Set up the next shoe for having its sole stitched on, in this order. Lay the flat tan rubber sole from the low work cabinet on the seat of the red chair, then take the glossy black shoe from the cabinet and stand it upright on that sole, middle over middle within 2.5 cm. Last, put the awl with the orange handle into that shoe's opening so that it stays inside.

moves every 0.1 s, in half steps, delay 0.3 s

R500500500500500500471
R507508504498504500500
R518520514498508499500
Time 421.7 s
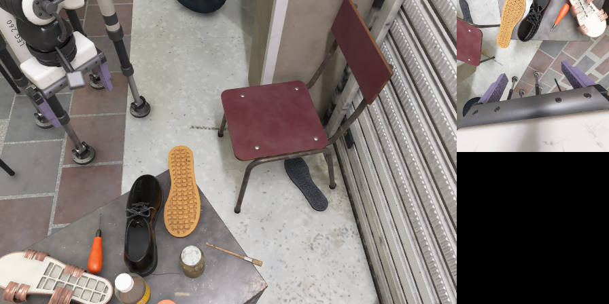C559 R437638355501600500435500424110e479601432

R534538526495514497500
R546552536493520496500
R556564541490524494500
R561570546488528495500
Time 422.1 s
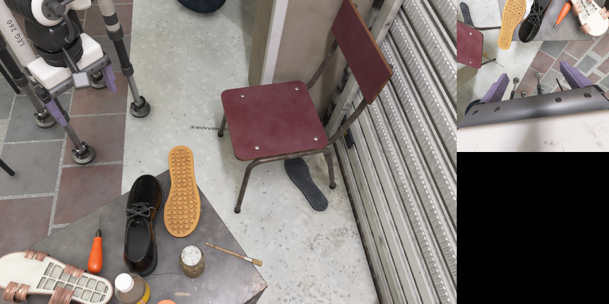C559 R441642358502600498431500428090e482604437

R564572548488528495500
R564572548488528495500
R561574544490528492500
R558578541490528492500
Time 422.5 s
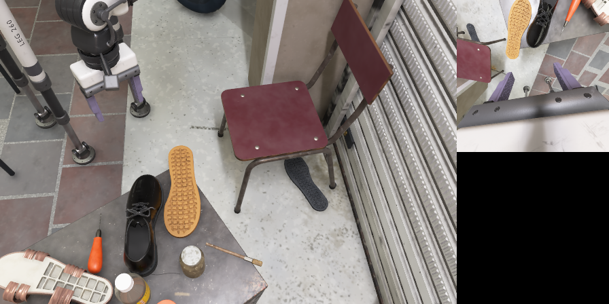C559 R454657368504599489418497443081e490616454

R554582534488528495500e504578580
R550586526488528495500
R546592517490528494500
R537596507490528494500
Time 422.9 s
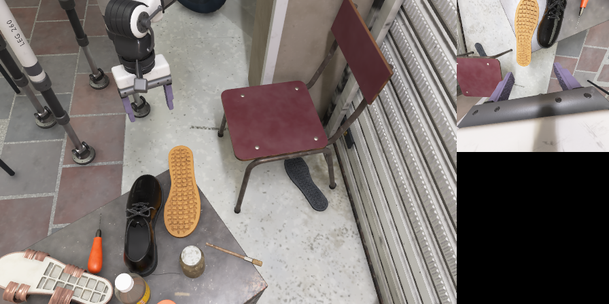C559 R466673376506598480408497461081e492630472

R524586496490524494500
R514568490493518496500
R506544490495512497500
R502522493
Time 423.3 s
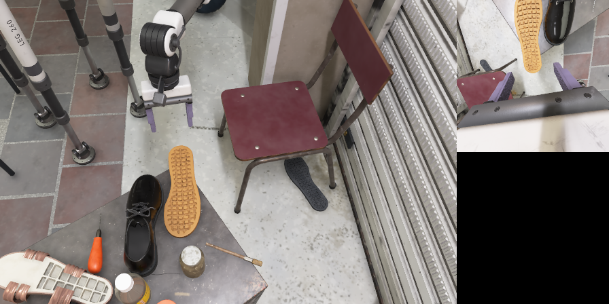C559 R474693378505596472402499481081e490645483

R501506498498502499500
hold
R500500500
hold
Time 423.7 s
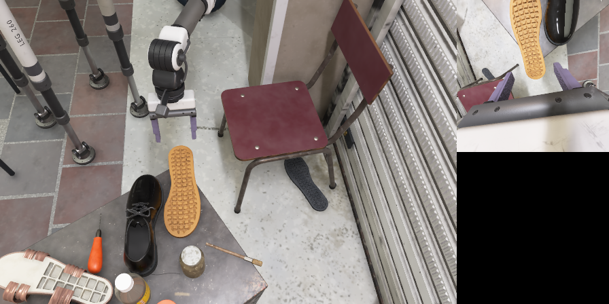C559 R475699377504595470401500486081e490648483

hold
R502508493
R508520482
R510540473502500501500
R510558466
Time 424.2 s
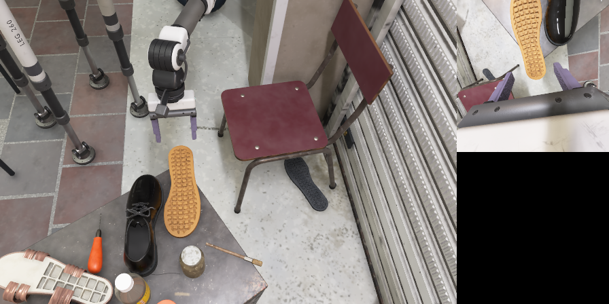C559 R475699377505595469401500486081e490649483

R508572467
R507578471
R504578474
R502574477
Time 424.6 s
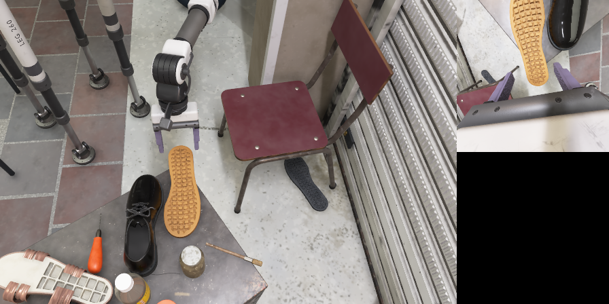C559 R477707372504595470401500486081e490652478

R501562481
R501544487
R502526491
R501514496
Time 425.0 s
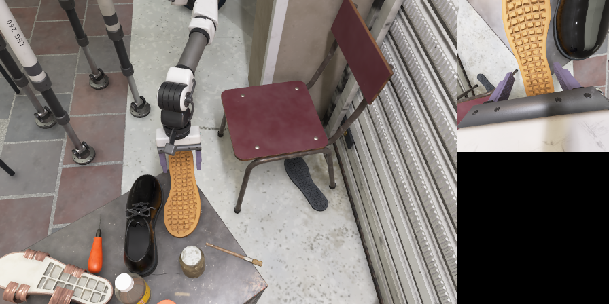C559 R478725365504595470401500486081e489661471

R500506498
hold
hold
R500502500500502500460
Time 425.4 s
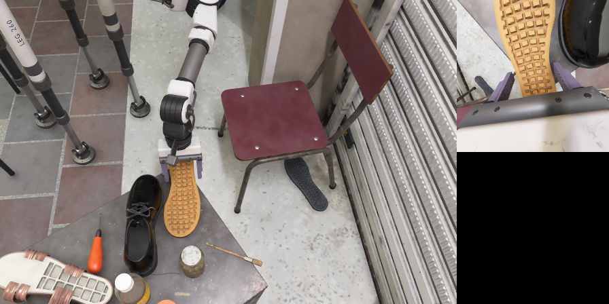C559 R478730364504595470401500486081e489663470

R500502500500502500460
R500502500500500498460
hold
hold
R504502501502500500460
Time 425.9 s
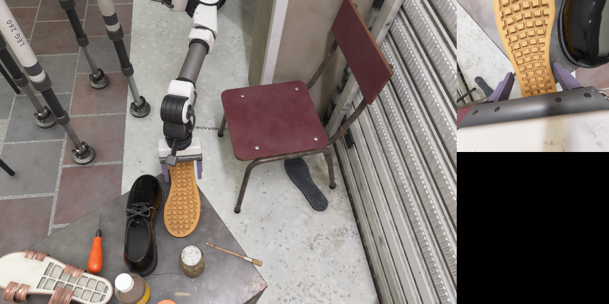C559 R478730364503595470401499487081e489663470

R504498501502500500490
R507482502500500500490e501496504
R507458504500500500490e503488512
R513432511500500500490
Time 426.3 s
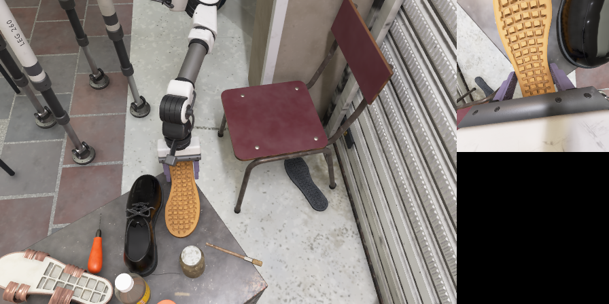C559 R478730364504595470401500487067e489663470

R521416519500502498490
R536412534500512498500
R550420551500522500500
R564440564500528502500
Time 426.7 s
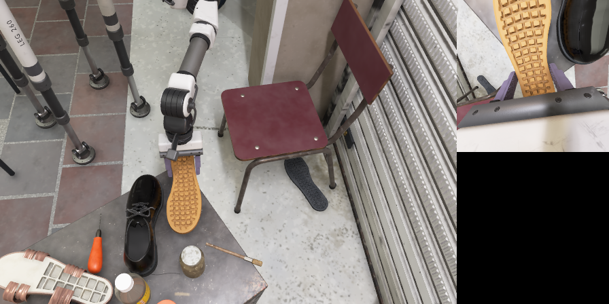C559 R480720365504595470401500487066e490657473

R572460572500528500500
R578478577500528500500
R579490581500530500500e479504563
R581498580500530500500
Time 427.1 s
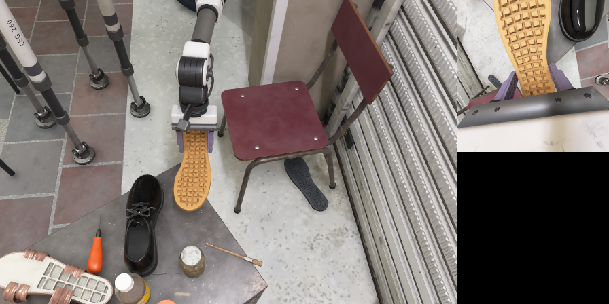C559 R491705377499595470400500504065e489649487

R579502581500528498500
R579504581500528498500
R579506581500530500500
R581508580500530500500
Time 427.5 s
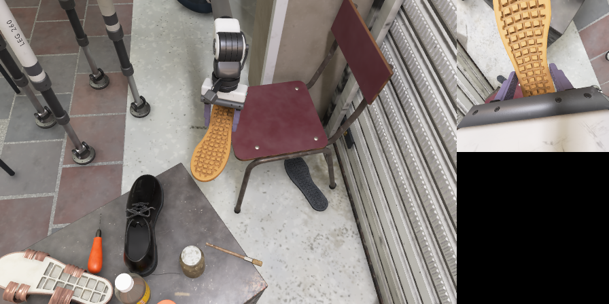C559 R506703392493595471403499523065e486650496

R579510581500530498500
R579514581500530498500
R579518581502530500500
R578524579502530500500
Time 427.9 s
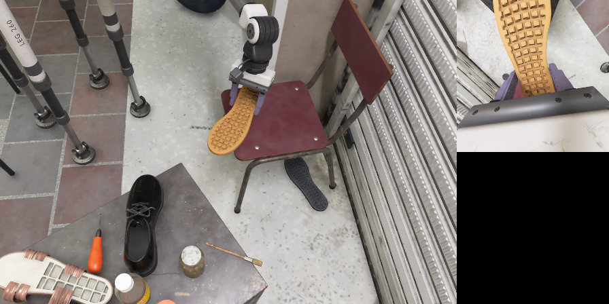C559 R524704412486595473411500545065e482650503

R576532578501530498500
R568550571500530498500
R560568563500530500500
R545588548502530500500
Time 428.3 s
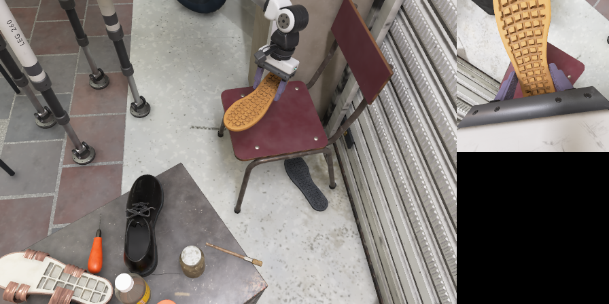C559 R541709429480595477423500564065e484651500

R531596533501528498500
R517586518501524498500
R508566508501518498500
R502540501502510500500
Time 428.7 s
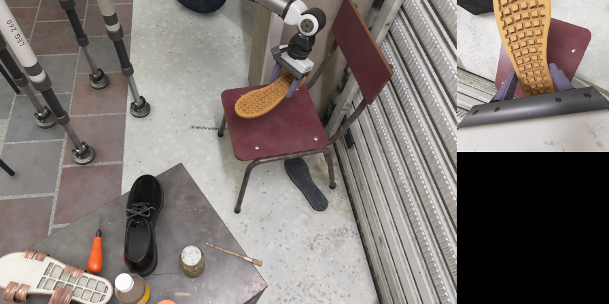C559 R552724441476595481439500579065e486657491

R500518500500504500500
hold
hold
R500502498
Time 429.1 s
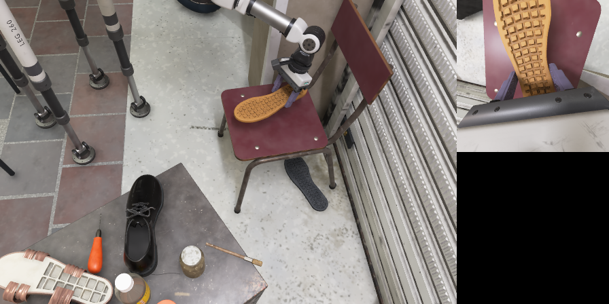C559 R554736443474595485448500585065e487660486

R500516498
R499536496
R497552495
R497560497
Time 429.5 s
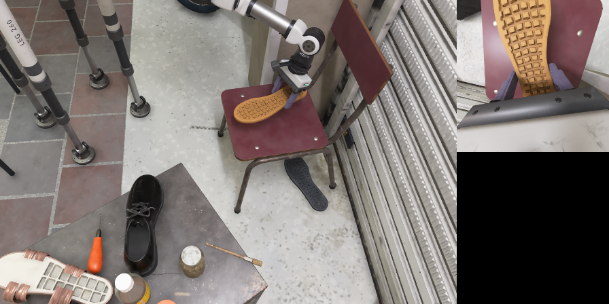C559 R554737443475595484448500585065e487661485

R498562499
R500556498500502500500
R500544498
R500532500
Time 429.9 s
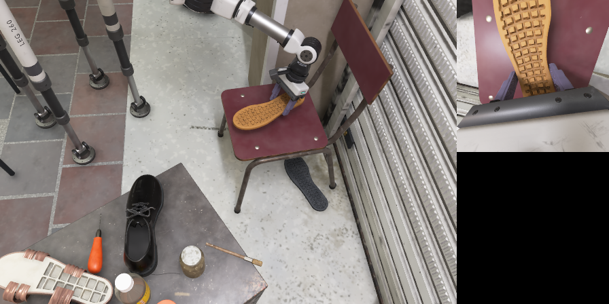C559 R553747442474595484448500585065e487666481

R500520502
R500508500
R500508500
hold
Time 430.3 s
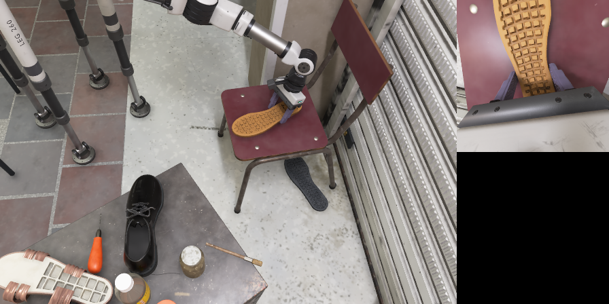C559 R553757442474595484448500586065e486670473

hold
R500510500500500498515
hold
hold
R499510502500500500500
